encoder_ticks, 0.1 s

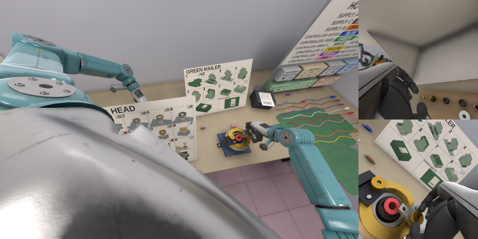R joints 40 20 -50 77 45 -55 -11, 517 -79 99, 0 -2 -100, 68 74 -1, 13, tips 17 28 106, 17 67 107, 6 44 71. L joints 53 82 -91 81 135 -60 -120, 282 460 106, 0 0 -100, 4 100 0, 11, tips 17 -28 107, 18 -66 107, 6 -44 74. Torso joints 432. Base. Head 39 58. Camera 86 43 673, 41 33 -85, 63 -78 0
2507,2276,1479,2929,2566,1421,1929,13,17,28,106,17,67,107,6,44,71,2649,2977,1008,2974,3582,1369,686,11,17,-28,107,18,-66,107,6,-44,74,432,0,0,2048,2492,2711

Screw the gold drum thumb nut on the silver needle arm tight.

2585,2255,1454,2777,2840,1385,1514,12,18,30,106,18,68,107,6,44,75,2648,2977,1008,2973,3583,1369,685,12,17,-28,107,18,-66,108,6,-44,74,432,0,0,2048,2492,2711
